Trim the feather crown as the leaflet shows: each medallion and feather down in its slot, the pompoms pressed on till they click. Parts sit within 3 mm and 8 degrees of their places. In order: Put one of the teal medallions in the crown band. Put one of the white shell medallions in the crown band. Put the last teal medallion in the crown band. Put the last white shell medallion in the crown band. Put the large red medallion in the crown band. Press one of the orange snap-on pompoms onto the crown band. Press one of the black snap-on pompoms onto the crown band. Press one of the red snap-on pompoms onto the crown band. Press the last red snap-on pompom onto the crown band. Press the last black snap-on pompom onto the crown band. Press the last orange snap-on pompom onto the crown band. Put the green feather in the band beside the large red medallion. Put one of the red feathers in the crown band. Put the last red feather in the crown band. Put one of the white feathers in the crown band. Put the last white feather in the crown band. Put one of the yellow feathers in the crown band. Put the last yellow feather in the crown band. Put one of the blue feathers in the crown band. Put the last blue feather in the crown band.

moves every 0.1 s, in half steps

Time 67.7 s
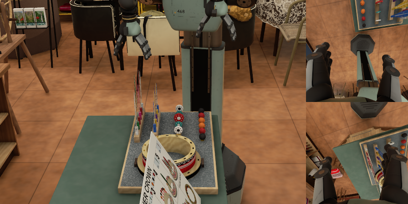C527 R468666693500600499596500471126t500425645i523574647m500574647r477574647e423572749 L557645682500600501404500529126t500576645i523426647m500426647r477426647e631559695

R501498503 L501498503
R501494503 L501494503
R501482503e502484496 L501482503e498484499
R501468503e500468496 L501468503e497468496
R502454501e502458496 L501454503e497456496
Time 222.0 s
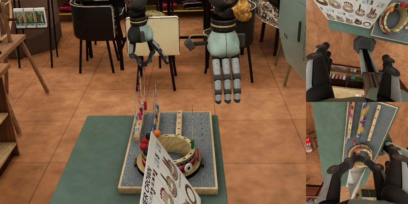C527 R484649620505600502597494524000t500493644i523580645m500506646r477582644e542558656 L539619503501600500495500600126t500576645i523426647m500426647r477426647e584537443

R520496465498462499500
R520498465498462499500i500498500
R519500465500462500500
R519500465500462500500
R519498465500462500500
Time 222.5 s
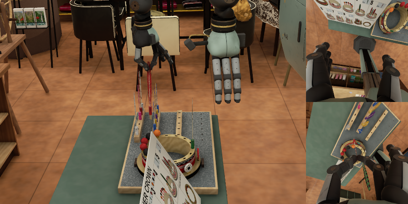C527 R489649610505600503582494557000t500493644i523578645m500506646r477582644e541556653 L539619503501600500495500600126t500576645i523426647m500426647r477426647e584537443

R520498465500464500500
R520498465500462500500
R520498465500462500500
R520498465501462498500
R519500467501464498500e495486470
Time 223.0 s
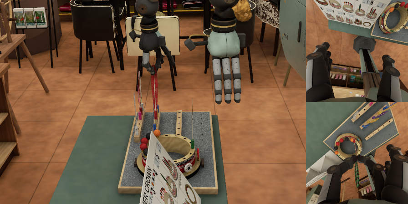C527 R493649601504600506556493582000t500493644i523578645m500506646r477582644e540553648 L539619503501600500495500600126t500576645i523426647m500426647r477426647e584537443

R519500465500462500500
R519498465500462500500
R520498465500464500500
R519498467500464500500
R519498467500462500500
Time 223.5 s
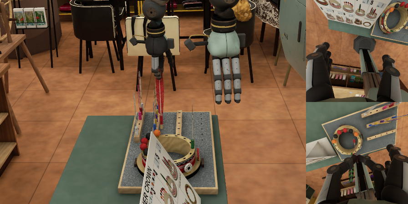C527 R498649592502600507528493596000t500493644i523578645m500506646r477582644e540550641 L539619502501600500495500600126t500576645i523426647m500426647r477426647e584537443

R519498467500462500500
R520500465500462500500
R519500465500464500500
R519498465500462500500
R519498467500462500500
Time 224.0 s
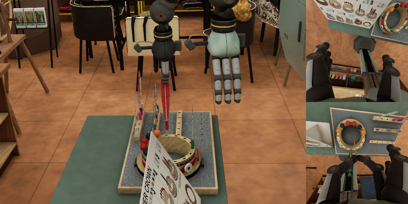C527 R503649581499600508488492599000t500493644i523578645m500506646r477582644e539547635 L539619502501600500495500600126t500576645i523426647m500426647r477426647e584537443

R521498468500464500500
R521498468500464500500
R521500468500462500500
R523500469500462500500
R525500470500462500500e505488473
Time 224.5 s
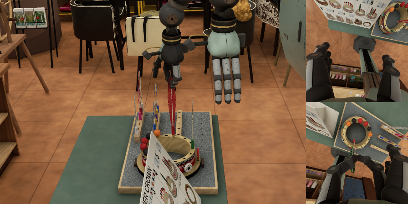C527 R507649573497600508458491590000t500493644i523578645m500506646r477582644e540545628 L539619502501600500495500600126t500576645i523426647m500426647r477426647e584537443

R527500474500462500500
R530500477500464500500
R533500479499464502500
R538504488500462500500
R539506495500462500500
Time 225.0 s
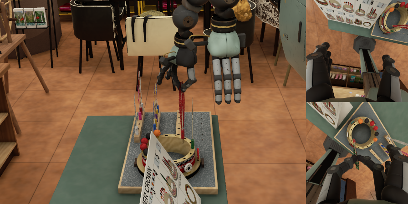C527 R516650566493600506426491567000t500493644i523578645m500506646r477582644e542542624 L539619502501600500495500600126t500576645i523426647m500426647r477426647e584537443

R536508501500464500500
R532512503500466500500
R524516501500474500500
R512520502500482500500
R505514503
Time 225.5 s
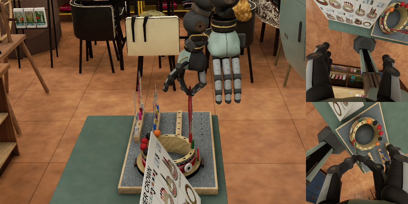C527 R522654566492600505412491547000t500493644i523578645m500506646r477582644e542542625 L539619502501600500495500600126t500576645i523426647m500426647r477426647e584537443

R502504501500498500500
hold
hold
R503508506497500501500
R503516508
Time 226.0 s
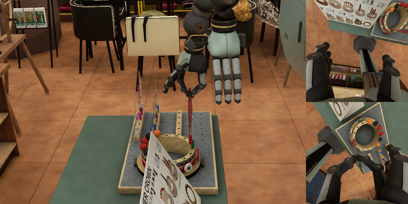C527 R522655566492600504412491546000t500493644i523578645m500506646r477582644e541543625 L539619502501600500495500600126t500576645i523426647m500426647r477426647e584537443

R503518506
R503514504
R504512502
R502510501
R502510501
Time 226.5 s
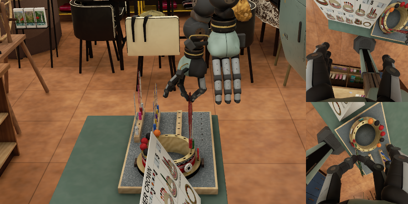C527 R522660566492600504412491546000t500493644i523578645m500506646r477582644e539545625 L539619502501600500495500600126t500576645i523426647m500426647r477426647e584537443

R503510504
R503510504
R504508502
R502504501
hold
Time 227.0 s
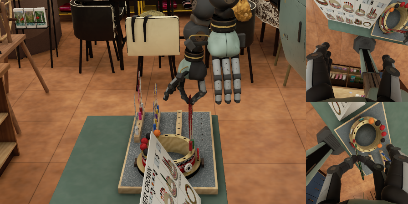C527 R522662567492600504412491546000t500493644i523578645m500506646r477582644e538547624 L539619502501600500495500600126t500576645i523426647m500426647r477426647e584537443

hold
hold
R503506504
R503514504
R502516501
R502512501
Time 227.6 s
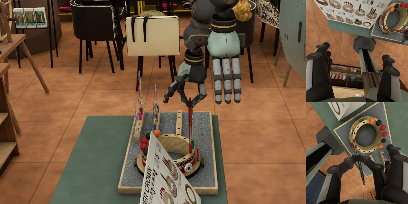C527 R522665567492600504412491546000t500493644i523578645m500506646r477582644e537548624 L539619502501600500495500600126t500576645i523426647m500426647r477426647e584537443

R502510501
R504506502
R504502502
hold
hold
R501500503t500517491m500471483
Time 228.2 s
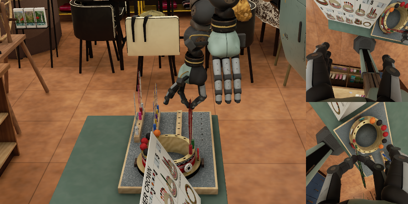C527 R523666567492600504412491546000t500493644i523578645m500506646r477582644e537549623 L539619502501600500495500600126t500576645i523426647m500426647r477426647e584537443

R501498503t500506497m500489495
R501496503t500499500m500500501
Rm500501500
hold
Rt500500499m500500499
Rt500497500i500503499m500503499r500503499
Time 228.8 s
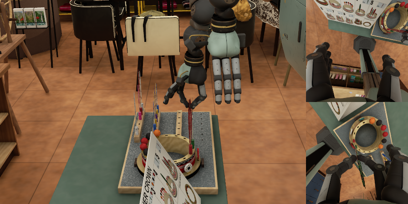C527 R522666567492600504412491546001t500490644i523578645m500509647r477582644e537549623 L539619502501600500495500600126t500576645i523426647m500426647r477426647e584537443

Rt500492500i500510495m500507499r500508495
Rt500491500i500514493m500508499r500510494
Rt500494500i500514492m500505500
R504498502i500513491m500502501r500512491
R504484502t500497501i500511492m500503501
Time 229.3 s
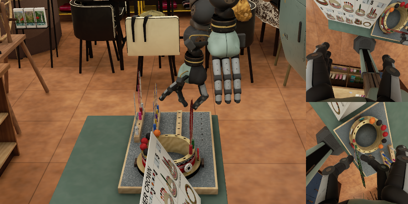C527 R522665567492600504412491546016t500482644i523596634m500516646r477596635e537549623 L539619502501600500495500600126t500576645i523426647m500426647r477426647e584537443

R502460501t500494500m500506500r500508493e516474504
R502444501500506500500i500504496e522464509
R503436504500518500500t500496500i500502498m500504500r500503497
R496434507500528500500r500504496
R488440510500534500500r500503497
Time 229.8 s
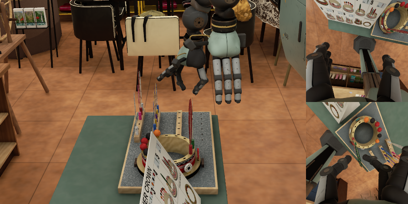C527 R521650567492600505420491559027t500477645i523602629m500522646r477599632e542541627 L539619502501600500495500600126t500576645i523426647m500426647r477426647e584537443

R476450515498536499500
R467462521498538499500
R459476526500538500500r500503498
R457490531500536500500
R456500536500536500500r500504496
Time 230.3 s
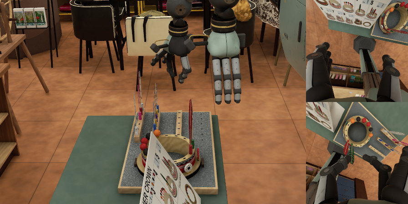C527 R512643573494600506443492582027t500477645i523603629m500522646r477600632e544540631 L539619502501600500495500600126t500576645i523426647m500426647r477426647e584537443

R460504542500536500500
R466506548500538500500
R471506550500538500500
R473508551500538500500e498512521
R475508552500538500500
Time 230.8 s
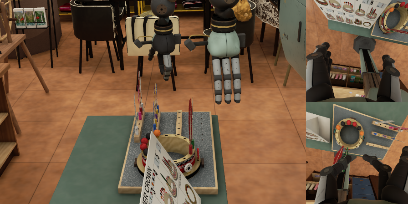C527 R502645585498600507475492596027t500477645i523603629m500522646r477603629e543544637 L539619502501600500495500600126t500576645i523426647m500426647r477426647e584537443

R478508554499538502500
R481510553499536502500
R482512556500536500500
R482512556500538500500
R483510554500538500500
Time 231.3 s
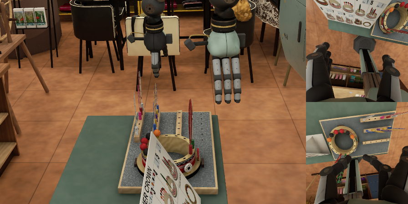C527 R496648600500600507511493599027t500477645i523603629m500522646r477603629e543548646 L539619503501600500495500600126t500576645i523426647m500426647r477426647e584537443

R483510554500536500500
R485512555500536500500
R486512556499538502500
R485510555499538502500
R485510555500538500500
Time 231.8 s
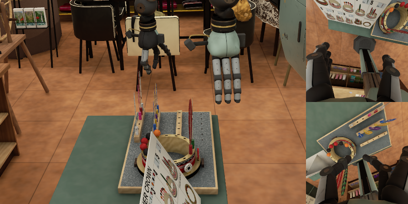C527 R491652615503600506545494589027t500477645i523603629m500522646r477603629e544553655 L539619503501600500495500600126t500576645i523426647m500426647r477426647e584537443

R485512555500538500500e501514516
R485512555500538500500
R485510555502538501500
R486510553502536501500
R486510553499536502500
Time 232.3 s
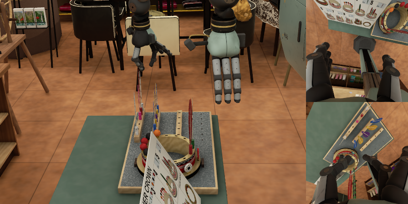C527 R485655631505600504576493565027t500477645i523603629m500522646r477603629e544557660 L539619503501600500495500600126t500576645i523426647m500426647r477426647e584537443

R485512555499538502500
R485512555500538500500
R486510553500536500500
R486512553499536502500
R484510552501538503500
